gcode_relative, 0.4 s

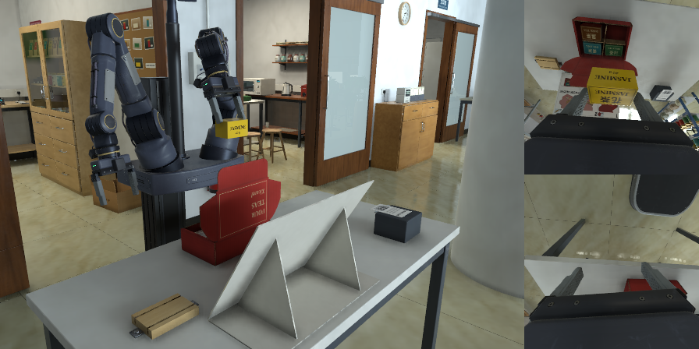R 237 -410 152, 25 5 -97, -18 98 0, 108. L 459 -151 389, 41 0 -91, -1 100 -1, 83. Base. Camera 1352 -969 538, -66 71 -26, 73 68 1

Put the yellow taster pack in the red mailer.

T2 G91 G1 X0.5 Y0.3 Z-89.1 A0.0 B0.0 C0.0 S77.2
